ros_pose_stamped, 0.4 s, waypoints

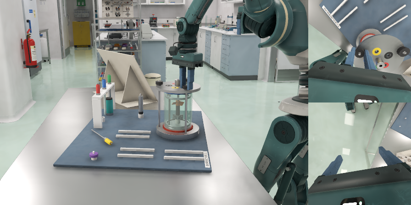R 407 -88 378, 0 0 -100, 0 100 0, 110. L 162 464 219, 0 0 -100, 99 11 0, 26. Base. Camera -744 1141 474, 83 -49 -27, -51 -86 0
right_pose: {position: {x: 0.4071, y: -0.0884, z: 0.3780}, orientation: {x: 0.001, y: 1.000, z: 0.000, w: 0.000}}
right_gripper: {position: 0.1100}
left_pose: {position: {x: 0.1621, y: 0.4643, z: 0.2187}, orientation: {x: -0.666, y: -0.746, z: 0.000, w: 0.000}}
left_gripper: {position: 0.0260}
base: {forward: 0.0000, left: 0.0000, turn_left: 0.000}

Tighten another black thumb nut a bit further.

right_pose: {position: {x: 0.4071, y: -0.0883, z: 0.3780}, orientation: {x: 0.001, y: 1.000, z: 0.000, w: 0.000}}
left_pose: {position: {x: 0.1621, y: 0.4641, z: 0.2186}, orientation: {x: -0.701, y: -0.714, z: 0.000, w: 0.000}}
left_gripper: {position: 0.0000}
base: {forward: 0.0002, left: -0.0001, turn_left: 0.000}
